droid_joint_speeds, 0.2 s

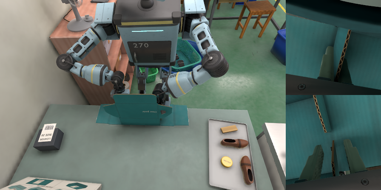R joints 84 46 -102 128 38 -77 90, 379 -171 385, 36 2 -93, 3 -100 -1, 36. L joints 105 17 -125 105 61 -58 103, 435 74 357, 26 1 -97, 2 -100 0, 2. Torso joints 479. Base. Camera 955 105 1280, -60 -13 -79, -10 99 -9

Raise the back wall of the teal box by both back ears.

[0.00, 0.00, 0.00, 0.00, 0.00, 0.00, 0.00, 0.67, -0.01, 0.01, 0.00, 0.00, -0.02, 0.01, 0.01, 1.00, -0.001, 0.000, 0.000, 0.00]
